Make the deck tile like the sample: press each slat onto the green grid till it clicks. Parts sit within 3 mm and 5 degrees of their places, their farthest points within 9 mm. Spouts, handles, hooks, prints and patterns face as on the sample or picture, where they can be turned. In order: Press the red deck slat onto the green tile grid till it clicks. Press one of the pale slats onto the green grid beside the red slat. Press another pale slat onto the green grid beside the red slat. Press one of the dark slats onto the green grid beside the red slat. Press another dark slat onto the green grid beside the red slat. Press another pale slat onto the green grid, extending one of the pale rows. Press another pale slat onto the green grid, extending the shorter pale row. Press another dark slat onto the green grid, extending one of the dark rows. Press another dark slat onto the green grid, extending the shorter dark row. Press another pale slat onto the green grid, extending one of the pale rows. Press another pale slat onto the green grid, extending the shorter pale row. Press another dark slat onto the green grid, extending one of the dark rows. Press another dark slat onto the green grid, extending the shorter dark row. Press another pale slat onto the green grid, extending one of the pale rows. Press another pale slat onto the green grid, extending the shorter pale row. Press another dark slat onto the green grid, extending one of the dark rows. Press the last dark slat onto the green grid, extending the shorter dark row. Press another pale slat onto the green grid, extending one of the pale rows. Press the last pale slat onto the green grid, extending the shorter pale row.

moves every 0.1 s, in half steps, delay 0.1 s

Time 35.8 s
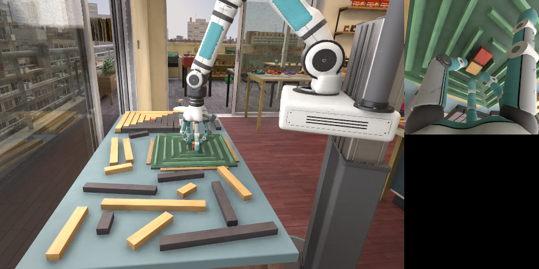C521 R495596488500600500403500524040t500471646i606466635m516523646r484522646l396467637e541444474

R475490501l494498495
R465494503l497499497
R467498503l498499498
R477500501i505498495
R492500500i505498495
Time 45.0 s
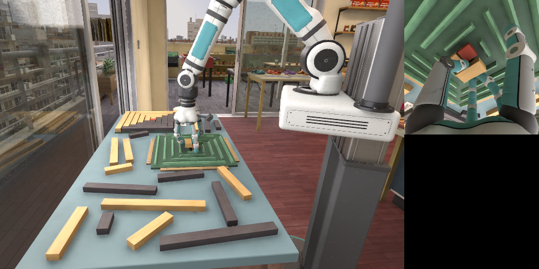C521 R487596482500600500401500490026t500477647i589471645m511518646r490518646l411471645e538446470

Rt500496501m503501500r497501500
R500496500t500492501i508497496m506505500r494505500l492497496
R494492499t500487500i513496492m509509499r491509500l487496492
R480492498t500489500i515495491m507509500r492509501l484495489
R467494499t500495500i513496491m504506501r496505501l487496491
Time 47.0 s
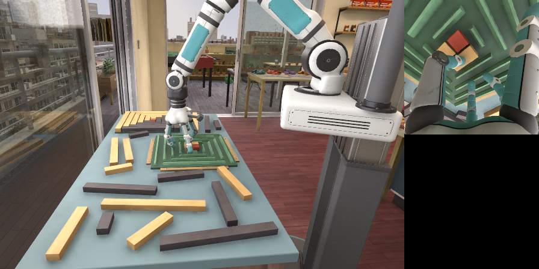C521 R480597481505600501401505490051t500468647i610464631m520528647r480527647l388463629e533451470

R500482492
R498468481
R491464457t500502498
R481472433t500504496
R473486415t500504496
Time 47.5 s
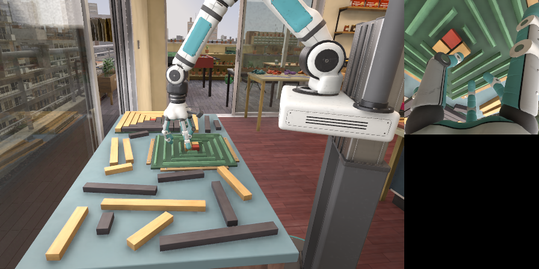C521 R477590474501600500401501490054t500463650i610464631m520528647r480527647l388463629e537446464

R471496406
R471500404
R471498406
R471498406
R471498404
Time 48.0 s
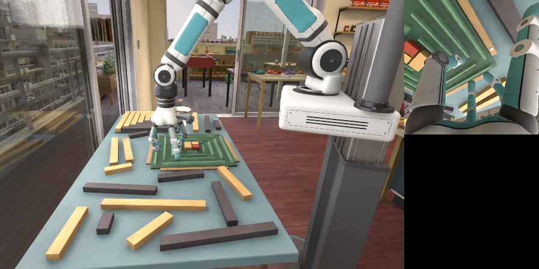C521 R470589450500600501400500490052t500466647i611464631m520528647r480527647l388463629e534448454

R471500404
R471498406
R471498406
R471498406
R471500406
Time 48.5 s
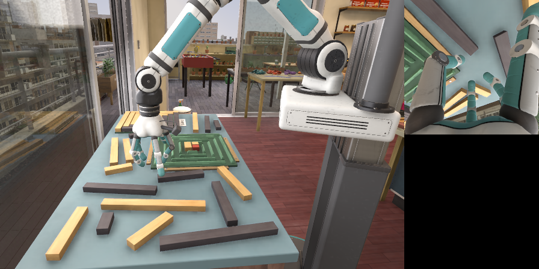C521 R460589421500600501400500490052t500466647i611464631m520528647r480527647l388463629e530456438

R471500406
R471498404
R471498404
R471498406
R471498406
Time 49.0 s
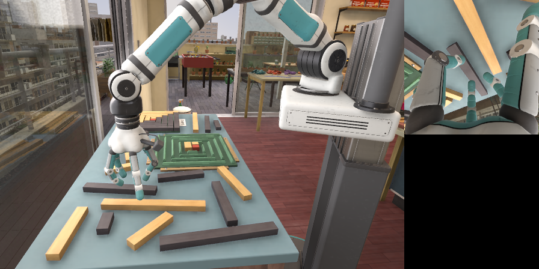C521 R452590394500600501400500490052t500466647i611464631m520528647r480527647l388463629e526467426

R470500408
R473504413
R480510430
R487514452
R493518476
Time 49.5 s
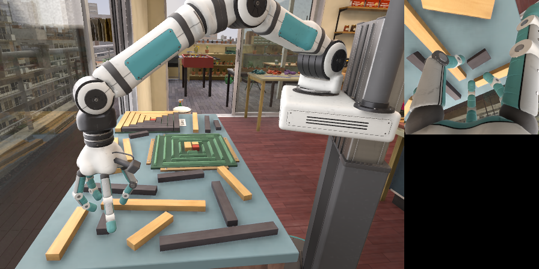C521 R444591371500600501401501490052t500466647i611464631m520528647r480527647l388463629e523483416

R497518493
R502514500
R504508503
hold
hold
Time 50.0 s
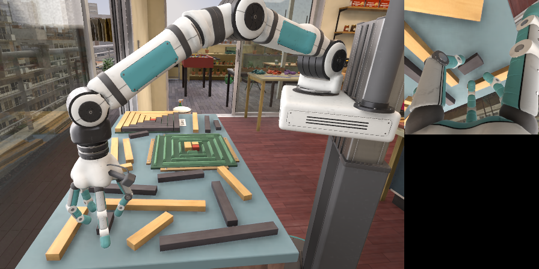C521 R443595369500600500401500490052t500466647i611464631m520528647r480527647l388463629e523487415

R502498500
hold
R502500500t500503500i502499498m499498500r501498500
R502512502t500506500m497495500r503496500
R503526505500498500500t500509500m495493500r505493500
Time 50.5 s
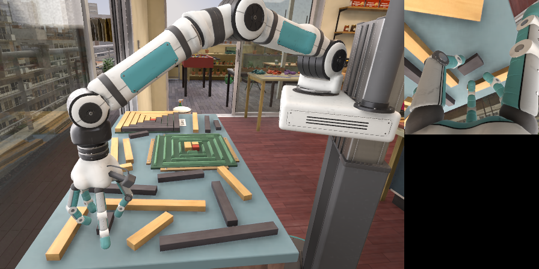C521 R443596369500600500401500490051t500466647i611464631m520528647r480527647l388463629e522487415

R503526505t500510500m494491500r506491500
R502518502t500506500m493491500r507491500
R502508502t500506500m496495500r503495500
Rt500502499m499499499r501499499
Rt500508496i501500499m498496497r502496497l502501502
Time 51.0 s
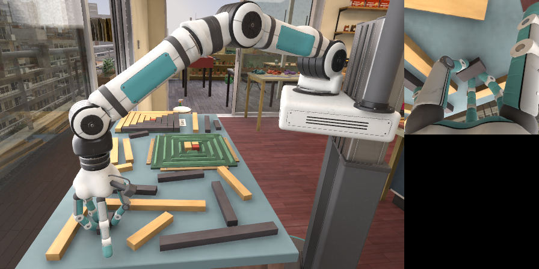C521 R443602370500600500401500489028t500477647i611464631m513518647r488517647l388463629e521491414

Rt500514492i498501502m495491494r506491494l506502505
Rt500517491i495502505m493488493r508488493
Ri493502506r507488493l506502505
R502494500t500515492i493502505l506502505
R502490500i495502504m497488494r503487494l506502505
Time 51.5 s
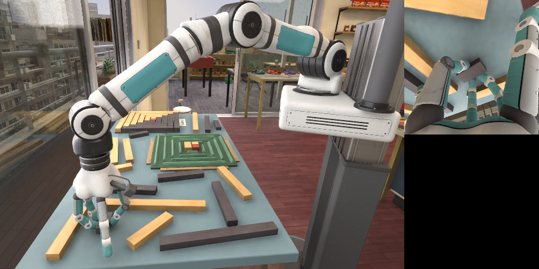C521 R443602370500600500401500489024t500480646i606466635m510517645r491517646l393465634e521491415

R502478500i496501503m498488495r502487494l506502504
R504464503t500516491i495501503m499488495r501487494l506502504
R507454508500502500500i498500501l506502504
R512452519500508500500i499500501l507502504
R520456539500516500500i497501502m500488495
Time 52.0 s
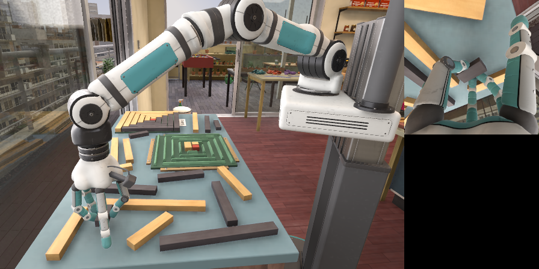C521 R444594370500600500400500490023t500479646i599468641m509517645r490517645l403468641e523483416

R531464558500524500500
R538478571500532500500i499501501r500486494l503501501
R541490578500536500500
R542496580500536500500m501487495l503501501
R542498580500536500500i502499499r500486494
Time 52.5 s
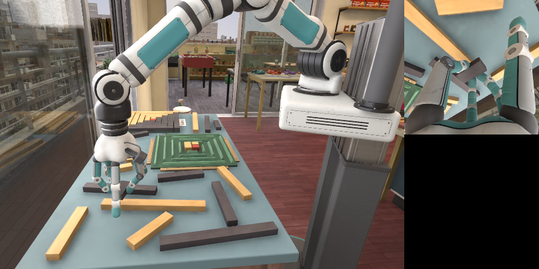C521 R452588388500600500402500518023t500479646i598468642m510516645r490516645l409470644e528464425

R542498580500536498500
R542498582500534498500r499486495
R542498580502534500500
R542498580502536500500m502487496r498486495
R542496580500536500500
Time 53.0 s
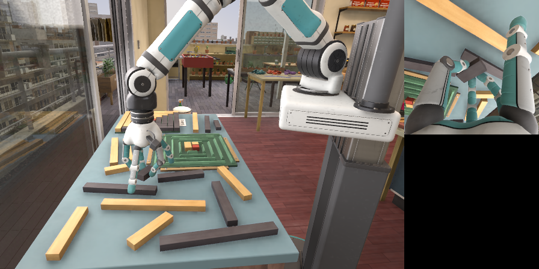C521 R462588408500600500411500546023t500479646i598468641m510516645r490516645l411471645e532455434

R542496582500536500500
R542498582500536498500
R542498580500536498500m503487495
R542498580502534500500
R542498580502534500500
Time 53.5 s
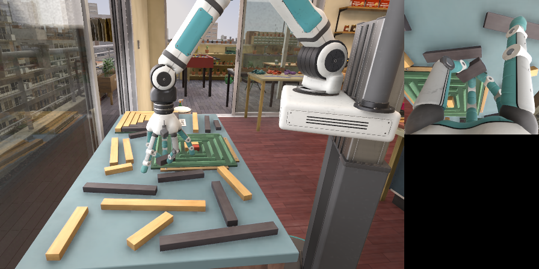C521 R473588430500600500433500574023t500478646i598468641m510516646r489516646l411471645e537447444

R540498580500536500500m504488496r497486495
R540498580500536500500
R542498580500536500500
R542498580500534500500
R540500580502534500500t500518490m505488496r497487495
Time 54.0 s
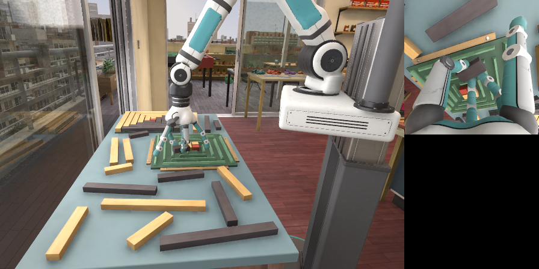C521 R484588452500600500462500592024t500478646i598468641m510516645r489515646l411471645e542441455

R539506576502534498500
R532514560500526498500
R522520541500518500500
R512522521m505488496r496486495
R507522508502502500500
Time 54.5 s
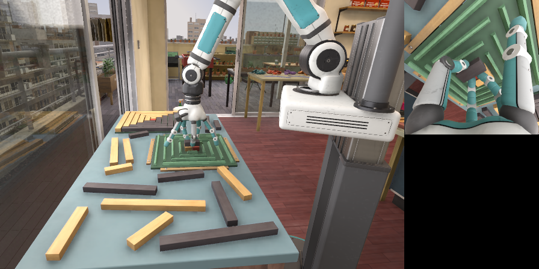C521 R493592471500600500489500599024t500478646i598468641m511516646r489515646l411471645e543441464

R504518501
R502512500
hold
R502500500
hold
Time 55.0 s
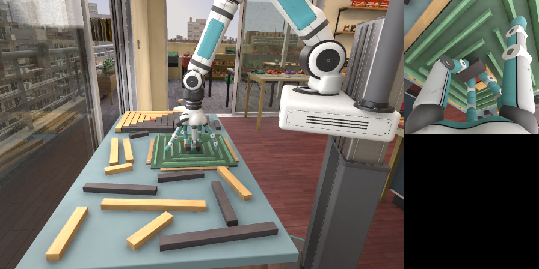C521 R493596471500600501489499599024t500478646i598468641m512516646r489515646l411471645e541443465

hold
R502504502t500514493m499493497r501493497
R499506504t500505498i501500500m501497499r499497499
Rt500499500m501500500r499500500
R500500502m501500500r499500500
Rt500500499m502501500r499501500
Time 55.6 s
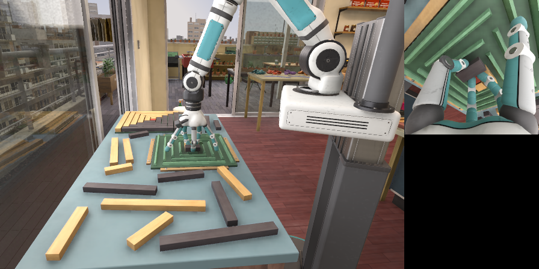C521 R493596471500600501489499599026t500476647i598468641m511516646r489516646l411471645e540443465

R502498500t500500499i499500501r499501500
R503494496t500498499m504503500r497503500
R504490493t500494500i505498497m506507501r494508501l492498496
R506490479t500491500i508497494m507509501r493510501l487496493
R507494467i506498496m505508501r494508501l487496492
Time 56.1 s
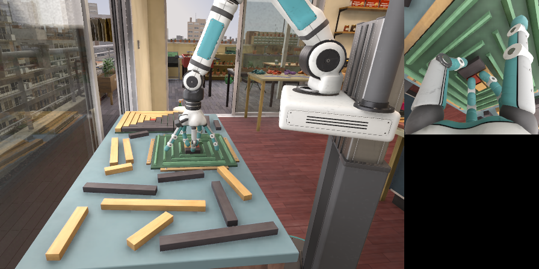C521 R493595469500600501489499599042t500470647i601467639m517522646r484523646l404469642e541443463

R506500471i509497492l487496491
R504504480t500499500i508498493l489497492
R504514491i507498494l492497494
R503522496i505499496l495498496
R504534501
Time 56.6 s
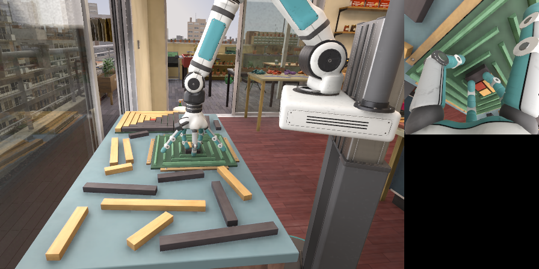C521 R493596464500600501489499599051t500466647i611464631m520526646r480527646l389464631e540443461

R504546499m501501501r500501501
R507546497m501503503r501503503
R507542495r502504505
Rm502505506r502505506l498500498
Rm502506506r503506507
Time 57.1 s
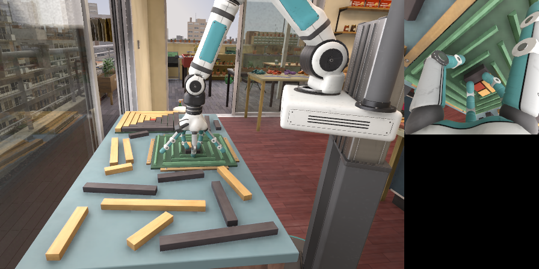C521 R493598465499600505489495599049t500466647i613464629m519524643r478524642l389464631e538444460

Rm502507507
R507534495m503508507r503507508l497499497
R507524495m503509507r503508508
R507510495m504510507r503509507
R504496499490498498500r502509505l498499498
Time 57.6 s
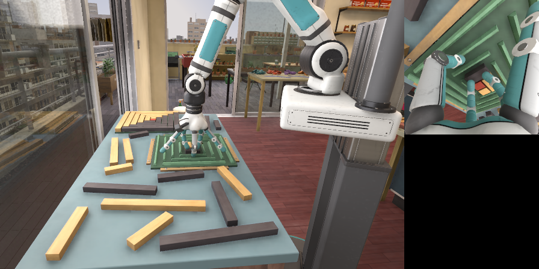C521 R494596464500600504489496599050t500466647i613464629m520526648r481526648l388464630e540443460

R494480507m503509504r501508504
R482468519494496501500m503507502r500507502
R462466535496492501500m499498498r498498498l500500499
R443476549498488500500m498494496r498494496
R430488559500486500500m498494496
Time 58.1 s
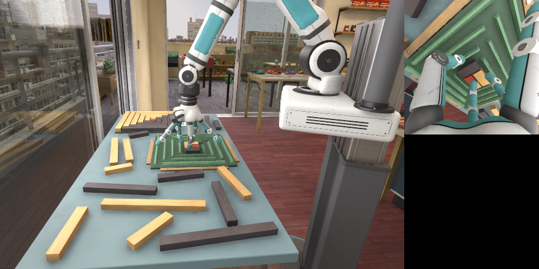C521 R485590470500600500482500598055t500466647i613464629m521531649r481530649l389464631e541442464

R423496564500484500500r499497498l498499498
R421498565500484500500l498499498
R423498566500484500500
R423498564500484502500l496499496
R423500564502484502500
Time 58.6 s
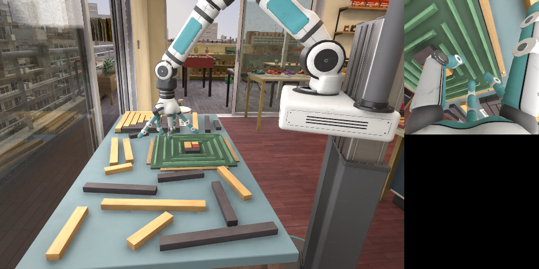C521 R465589486501600500469501595052t500466647i613464629m520528647r480527647l390464632e533450471

R423500566502484500500
R423498566500484500500
R421498563500484502500
R423500564502484502500
R423502564502484502500
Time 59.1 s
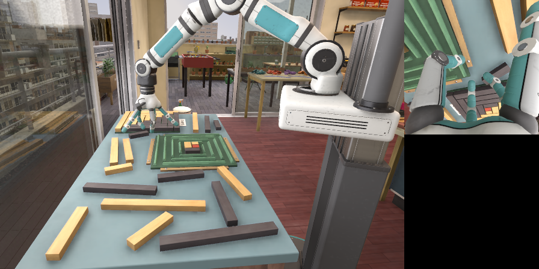C521 R443589503501600500454501589052t500466647i613464629m520528647r480527647l389464631e523466479

R428504561500484502500
R443510549500488502500
R460514533502492502500
R480516516
R494516507
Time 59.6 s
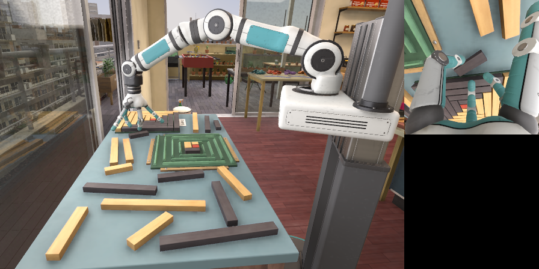C521 R427593516500600500445500583052t500466647i613464629m520528647r480527647l389464631e516487485

R502514502
R502510500
hold
hold
hold
R502514500t500502500m499498500r502498500l498499498
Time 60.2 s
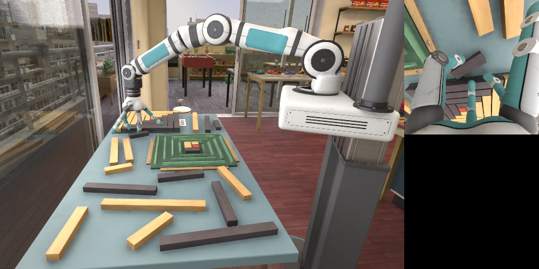C521 R427596516500600500445500583052t500466647i613464629m520528647r480527647l389464631e515491486

R502528498t500505500m497495500r504495500
R502530498t500508500m495493500r506492500
R502520500t500510500m494491500r506491500
Rt500511500m493491500r503496500
R504508501t500505500m496495500r503496500
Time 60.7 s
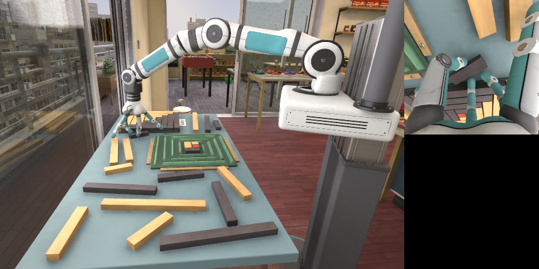C521 R426601516500600501445499583035t500474647i613464629m516521647r486519647l389464631e514494486

Rt500501499m499499499r501499499
Rt500507496i499500501m497495497r504494497l500500499
Rt500513493i496501504m494491494r507490494l503501502
Rt500516491i493502506m493489493r508488493l506502505
R502494500i493502506l505502504
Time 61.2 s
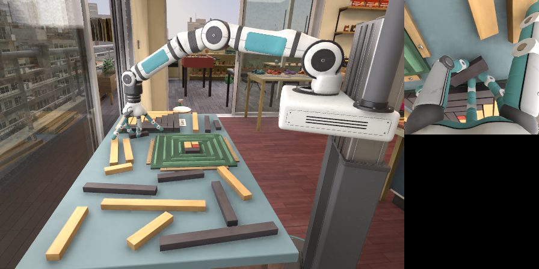C521 R427602516500600500445500583025t500478646i612464630m511517646r489516646l392465633e514495486

R502488500t500511495i494502505m498493497r503491496l504501503
R502478500i494502505
R504466499i494502504r502490496l501500500
R509454496500496500500
R518450492500492500500
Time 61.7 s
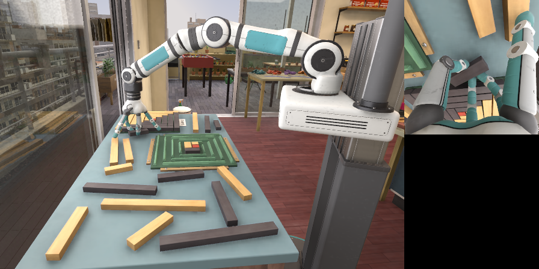C521 R427598516500600500445500583024t500478646i602467638m511516646r490516646l401468641e515492486

R538456483500486500500t500512494i495501503m499492497
R561466472500478500500i494502504
R575478463500470500500
R582490460500466498500t500513494r502489495
R584498458498466498500t500514492i499500500m498490496r503488494
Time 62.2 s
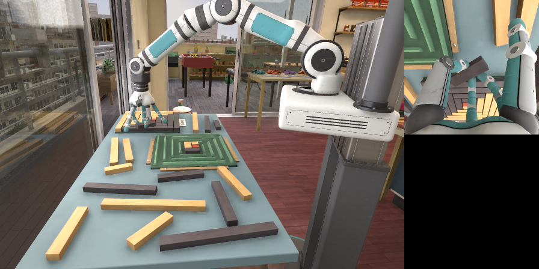C521 R439588510499600501431499573024t500478646i595469643m511516646r489516646l405469643e521471482

R584498458498466500500t500516491m497489495r503487493
R584498458500466500500t500517491r504486493
R586498459500466498500i498501501
R586498459500466498500i497501501m498489495r503486493
R584498458498466498500
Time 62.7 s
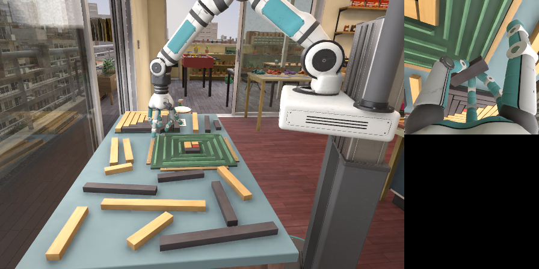C521 R461588498499600501411499546024t500478646i593470643m511516646r489515646l405469643e532454477

R584498458498466500500i497501501
R584498458500468500500
R584498458500468498500t500514492m500490496r501487494l496499497
R584498458498466498500t500513493m501492497r500489495
R582502460498466500500t500512494m502492498r500489496
